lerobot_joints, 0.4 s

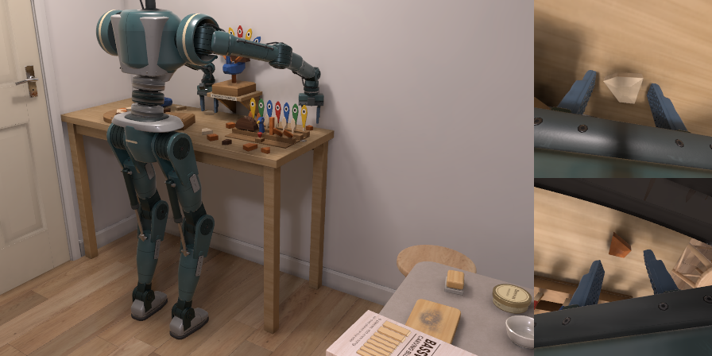R joints 74 38 -98 44 -86 69 157, 575 -395 47, 0 0 -100, 49 -87 0, 53. L joints 77 22 -107 59 -89 65 -137, 557 171 27, -1 -1 -100, -7 100 -1, 68. Torso joints 481. Base. Camera -1442 -1465 643, 78 51 -36, 54 -84 0
{"right_j1.pos": 74.2, "right_j2.pos": 38.2, "right_j3.pos": -98.4, "right_j4.pos": 44.2, "right_j5.pos": -85.7, "right_j6.pos": 68.6, "right_j7.pos": 156.7, "right_grip.pos": 48, "left_j1.pos": 76.5, "left_j2.pos": 22.0, "left_j3.pos": -106.8, "left_j4.pos": 59.1, "left_j5.pos": -89.2, "left_j6.pos": 65.1, "left_j7.pos": -137.3, "left_grip.pos": 62, "t1.pos": 481.1, "forward.pos": 0.0, "left.pos": 0.0, "turn_left.pos": 0.0}

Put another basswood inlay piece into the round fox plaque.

{"right_j1.pos": 74.2, "right_j2.pos": 38.2, "right_j3.pos": -98.4, "right_j4.pos": 44.3, "right_j5.pos": -85.7, "right_j6.pos": 68.6, "right_j7.pos": 156.7, "right_grip.pos": 48, "left_j1.pos": 75.6, "left_j2.pos": 21.6, "left_j3.pos": -106.8, "left_j4.pos": 58.0, "left_j5.pos": -89.3, "left_j6.pos": 64.4, "left_j7.pos": -137.8, "left_grip.pos": 41, "t1.pos": 481.1, "forward.pos": 0.0, "left.pos": 0.1, "turn_left.pos": 0.0}
